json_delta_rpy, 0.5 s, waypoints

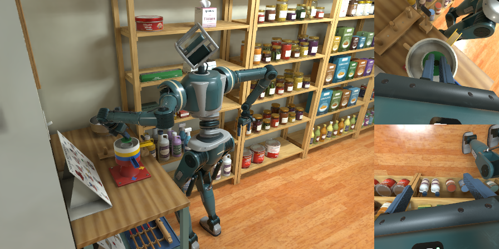R -4 -449 756, -1 0 -100, 0 100 0, 110. L 114 477 1026, 14 -59 -79, -96 -26 2, 12. Base. Camera -1058 1156 1751, 64 -62 -45, -69 -72 0

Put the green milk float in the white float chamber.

{"right": {"position": {"x": 0.0, "y": 0.1, "z": 0.3}}, "left": {"position": {"x": 3.3, "y": -0.8, "z": -31.5}, "rotation": {"roll": 0.0, "pitch": 0.0, "yaw": 0.1}, "grip": 0.00}, "base": {"forward": -0.1, "left": 0.0, "turn_left": 0.0}}
